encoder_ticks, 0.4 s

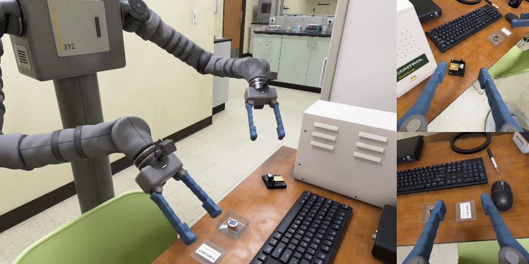R joints 36 22 -50 91 24 -70 -113, 701 -111 821, 79 9 -61, 10 -99 -2, 78. L joints 30 49 -30 94 -121 62 -44, 639 272 876, 54 -53 -65, -70 -72 0, 70. Camera 998 -458 1232, -60 69 -40, 75 66 0
2455,2304,1481,3083,2322,1257,767,78,2387,2608,1704,3119,674,2749,1550,70

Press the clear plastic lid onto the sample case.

2461,2268,1473,3020,2305,1246,783,75,2386,2608,1704,3119,676,2748,1548,70
